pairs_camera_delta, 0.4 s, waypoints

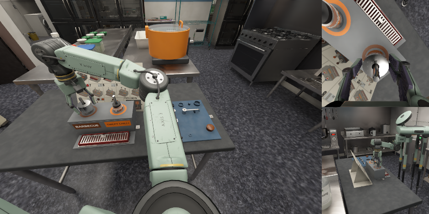R -370 -8 550, 0 73 69, -63 53 -56, 69. Base. Camera 1336, 0 -72 -69

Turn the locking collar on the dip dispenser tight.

position x=+0 y=-1 z=+0 rotation rx=+0.0 ry=-9.0 rz=-8.5 grip=-21
